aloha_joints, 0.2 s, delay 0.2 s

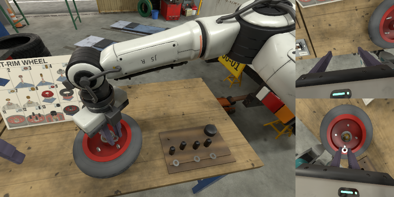R joints 102 3 -100 96 -79 80 -134, 367 60 970, 0 0 -100, 71 -71 0, 23. L joints 116 85 -107 127 97 -95 43, 329 361 1003, 0 0 -100, 1 -100 0, 104. Torso joints 393. Base. Camera 149 -13 1363, 68 -11 -72, -16 -99 0
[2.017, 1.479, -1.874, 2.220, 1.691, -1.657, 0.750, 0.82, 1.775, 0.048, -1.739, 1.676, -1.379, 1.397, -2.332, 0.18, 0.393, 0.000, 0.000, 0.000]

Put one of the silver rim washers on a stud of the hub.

[2.017, 1.480, -1.874, 2.221, 1.691, -1.657, 0.750, 0.82, 1.723, 0.041, -1.787, 1.678, -1.437, 1.349, -2.321, 0.09, 0.393, 0.000, 0.000, 0.000]
